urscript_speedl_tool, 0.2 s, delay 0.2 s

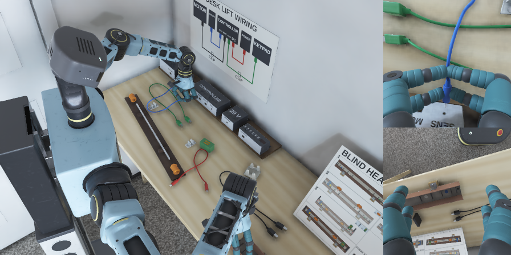R 111 949 497, 0 100 0, -37 0 93, 112, tips 19 -66 131, 19 66 131, -19 66 131, -19 -66 131. L -38 1119 1235, -5 98 -18, -66 10 74, 0, tips 19 5 107, 19 -5 106, -19 -11 107, -19 11 107. Base. Camera 1142, 0 72 69, 100 0 0

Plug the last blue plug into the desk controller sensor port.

speedl(in_tool([0.000, 0.000, 0.000, 0.00, 0.00, 0.00]), a=5) # right
rq_move(0) # right
set_thumb([0.000, 0.000, 0.000]) # right
set_index([0.000, 0.000, 0.000]) # right
set_middle([0.000, 0.000, 0.000]) # right
set_ring([0.000, 0.000, 0.000]) # right
speedl(in_tool([0.000, 0.000, 0.000, 0.00, 0.00, 0.00]), a=5) # left
rq_move(254) # left
set_thumb([0.000, 0.000, 0.000]) # left
set_index([0.000, 0.000, 0.000]) # left
set_middle([0.000, 0.000, 0.000]) # left
set_ring([0.000, 0.000, 0.000]) # left
set_base([0.000, 0.000, 0.00])
